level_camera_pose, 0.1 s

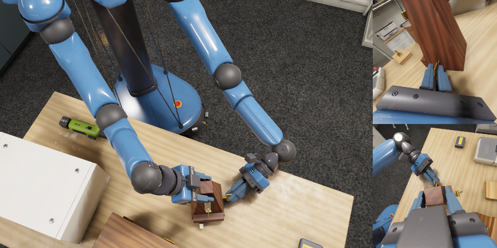R 0 887 212, 64 76 5, 7 0 -100, 51. L 82 1024 220, -75 34 -56, -30 58 75, 12. Camera 1062, -6 90 43, 100 7 0
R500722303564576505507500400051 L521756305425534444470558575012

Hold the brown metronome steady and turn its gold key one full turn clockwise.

R501723303564576504507500400030 L520757305425534444499585553009
